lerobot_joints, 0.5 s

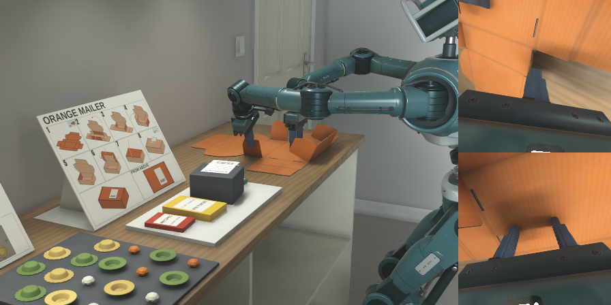R joints 99 12 -110 76 -77 75 -120, 515 -35 15, 0 0 -100, 0 100 0, 59. L joints 90 30 -92 56 -65 78 -158, 605 165 58, 0 -44 -90, 1 90 -44, 0. Torso joints 358. Base. Camera -134 1888 548, 41 -87 -27, -90 -43 0
{"right_j1.pos": 98.9, "right_j2.pos": 12.4, "right_j3.pos": -109.7, "right_j4.pos": 75.5, "right_j5.pos": -76.7, "right_j6.pos": 75.4, "right_j7.pos": -119.9, "right_grip.pos": 54, "left_j1.pos": 89.8, "left_j2.pos": 30.4, "left_j3.pos": -91.9, "left_j4.pos": 55.9, "left_j5.pos": -64.9, "left_j6.pos": 77.5, "left_j7.pos": -158.0, "left_grip.pos": 0, "t1.pos": 357.8, "forward.pos": 0.0, "left.pos": 0.0, "turn_left.pos": 0.0}

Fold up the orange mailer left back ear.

{"right_j1.pos": 97.5, "right_j2.pos": 11.8, "right_j3.pos": -110.4, "right_j4.pos": 74.5, "right_j5.pos": -77.2, "right_j6.pos": 74.7, "right_j7.pos": -120.4, "right_grip.pos": 54, "left_j1.pos": 92.4, "left_j2.pos": 20.1, "left_j3.pos": -97.4, "left_j4.pos": 54.6, "left_j5.pos": -69.7, "left_j6.pos": 76.4, "left_j7.pos": -148.6, "left_grip.pos": 0, "t1.pos": 358.8, "forward.pos": -0.1, "left.pos": 0.1, "turn_left.pos": 0.0}
